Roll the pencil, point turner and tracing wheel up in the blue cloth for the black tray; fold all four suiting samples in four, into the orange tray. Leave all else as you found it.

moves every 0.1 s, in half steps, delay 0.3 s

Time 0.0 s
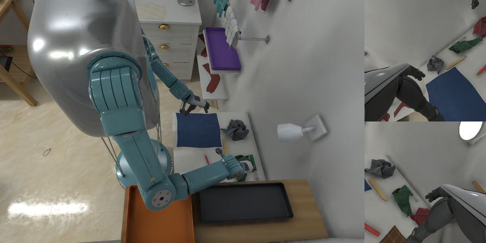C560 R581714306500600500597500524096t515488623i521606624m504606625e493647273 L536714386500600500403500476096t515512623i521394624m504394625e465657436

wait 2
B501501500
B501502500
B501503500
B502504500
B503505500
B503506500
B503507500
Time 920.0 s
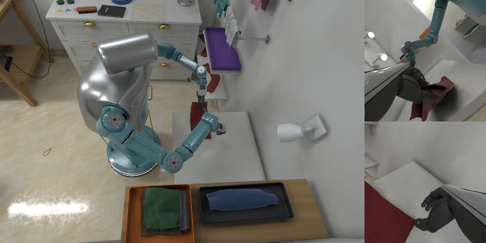C560 R568752377484598513599515506033t515523624i521570625m504570625e504708314 L548748422503585447496553585000t515463625i522451625m505453626e494715512

L501462487518502501500
L502460486516504502500
L502456484513506501500
L501458482512506501500
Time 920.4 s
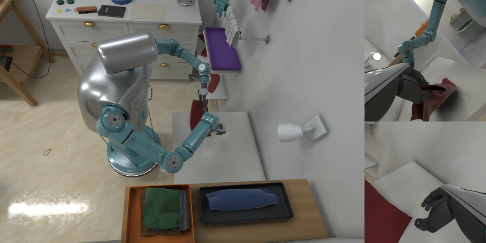C560 R568752377484598513599515506033t515523624i521570625m504570625e504708314 L549740419502591459497541591000t515463625i522451625m505453626e501709512

L501458482511506500500
L501458482513506499500
L502458484513506499500
L502458484511506500500
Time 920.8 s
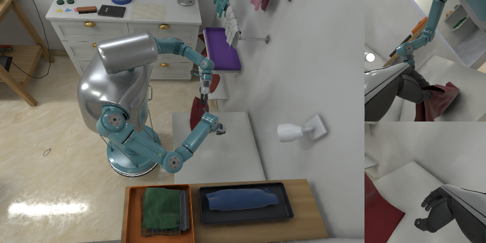C560 R568752377484598513599515506033t515523624i521570625m504570625e504708314 L549732416500595469500531595000t515462625i522451625m505453626e509706508

L500458485512506501500
L500460489509506500500
L500462496506506499500
L500464500504506500500
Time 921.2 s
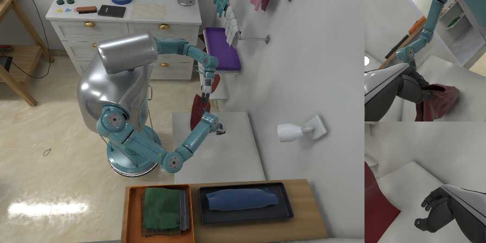C560 R568752377484598513599515506033t515523624i521570625m504570625e504708314 L549723413499597477504523597000t515462625i522451625m505453626e516702503

L502464499504506500500
L501464497504506500500
L499462498504506500500
L500462500504506498500
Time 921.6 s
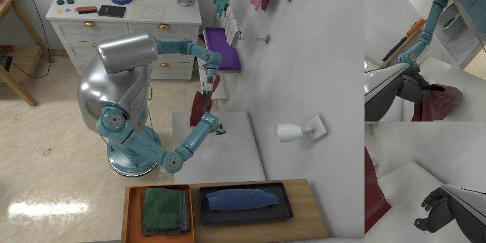C560 R568752378484598513599515506033t515523624i521570625m504570625e504708314 L549715413498598482509518598000t515462625i522451625m505453626e520698500

L500466500504506498500
L500478500
hold
hold
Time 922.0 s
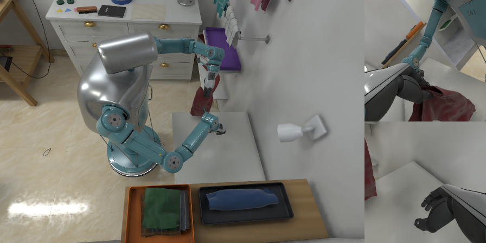C560 R568752377484598513599515506033t515523624i521570625m504570625e504708314 L549707412498599485513515598000t515462625i522451625m505453626e524694497

hold
hold
hold
hold
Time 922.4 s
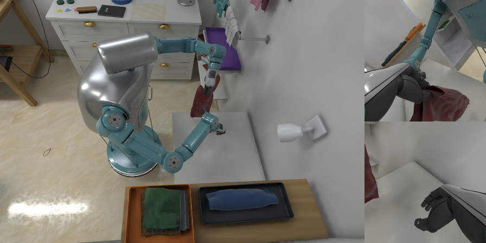C560 R568752378484598513599515506033t515523624i521570625m504570625e504708314 L549705412498599486514514598000t515462625i522451625m505453626e524693497

R500494500e496498502 L500496500e499494498
R500486500e493494505 L500488500e497486499
R500480500e491488508 L498480501e495476498
R500474500e489482509 L498474501e493470499
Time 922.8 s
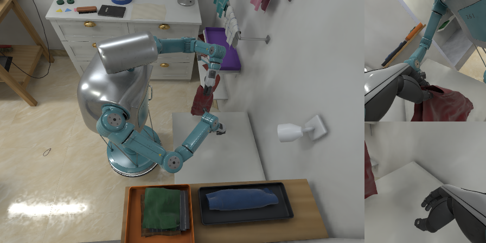C560 R568752377484598513599515506033t515523624i521570625m504570625e503708315 L549705412498599486514514598000t515462625i522451625m505453626e524693497

R500468500e487474510 L499468498e492464497
R500462500e485466511 L499462498e491458495
R500456500501500497500e486460513 L498456501e489452496
R500450500e488456512 L498450501e489448496
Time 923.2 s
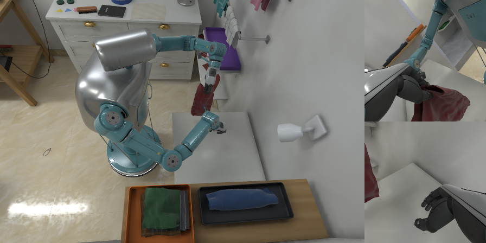C560 R568746377484598513599515506033t515523624i521570625m504570625e501704317 L549699412498599486514514598000t515462625i522451625m505453626e523687497

R498446501e490454513 L500444500501500497500e493444494
R500450500e490454513 L502448499e493446494
R500454500e490454513 L500454500e491450495
R500454500e490454513 L500456500e490452498
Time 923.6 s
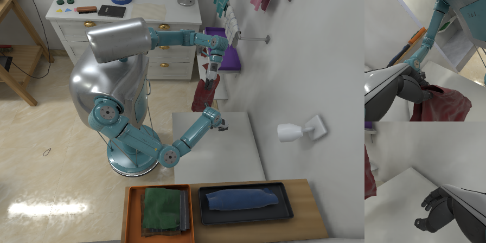C560 R568735378485598513599514506033t515523624i521570625m504570625e499695319 L549689412499599486514514598000t515462625i522451625m505453626e521676495

R500454500e490454513 L500456500e492452497
R500456500e492454512 L500456500e492452497
R500458500e492454512 L500456500e492452497
R500460500e492454512 L500458500e492452497
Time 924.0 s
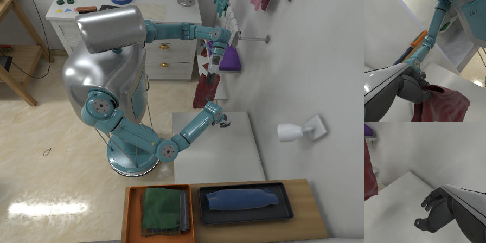C560 R568727378485598513599514506033t515523624i521570625m504570625e496685322 L549680412499599486514514598000t515462625i522451625m505453626e519665495

R500458500e492454512 L500458500e492452497
R500456500e493454510 L500456500e492452497
R500456500e493454510 L500458500e492454497
R500456500e493454510 L500456500e494452496
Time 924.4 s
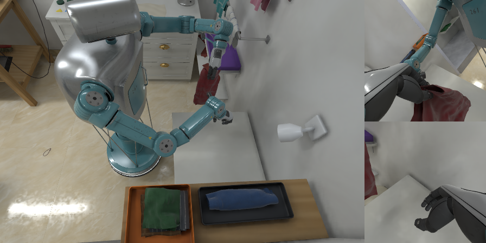C560 R568716378485598513599514506033t515523624i521570625m504570625e495675324 L549670412499599486514514598000t515462625i522451625m505453626e517655494

R500458500e494454511 L500456500e494452496
R500456500e494454511 L500454500e494452496
R500458500e494454511 L500458500e494454496
R500454500e495454509 L501456502e495452498
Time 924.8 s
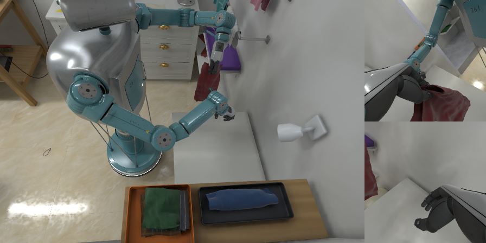C560 R568708377485598513599514506033t515523624i521570625m504570625e493665326 L549661412499599486514514598000t515462625i522451625m505453626e516645493

R500456500e495456509 L501458502e495452498
R500458500e495456509 L500458500e495454498
R500460500e495456509 L499460498e494454496
R500458500e495454509 L502456499e497452497
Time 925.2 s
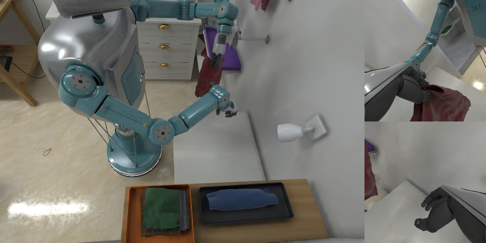C560 R568699378485598513599514506033t515523624i521570625m504570625e492656328 L549652413499599486514514598000t515462625i522451625m505453626e515635493

R500456500e495454509 L502454499e497452497
R500458500e495454509 L500456500e497454497
R500454500e497454508 L500454500501500502500e497452497
R500456500e497456508 L500456500e497452497
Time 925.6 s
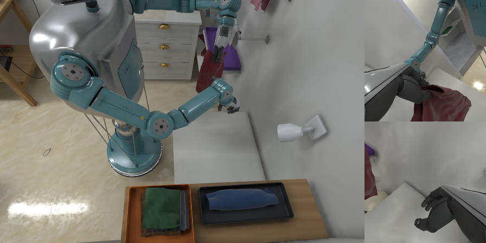C560 R568689378485598513599514506033t515523624i521570625m504570625e491646329 L549642412499599486514514598000t515462625i522451625m505453626e514625492

R500458500e497456508 L500458500e496454500
R500460500e497456508 L500460500e496456500
R500456500e497454508 L500456500e497454499
R500454500499500503500e497454508 L500454500e497452499
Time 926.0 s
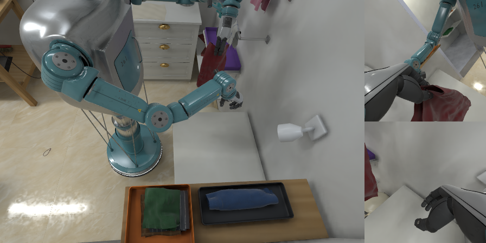C560 R568681378485598513599514506033t515523624i521570625m504570625e490637331 L549634412498599486514514598000t515462625i522451625m505453626e513615491

R499456498e499458507 L500458500e497454499
R500462500500500500500e498462505 L500462500e497460499
R500462500e495462504 L502460499e497460499
R500460500e496460506 L502458499e497456499
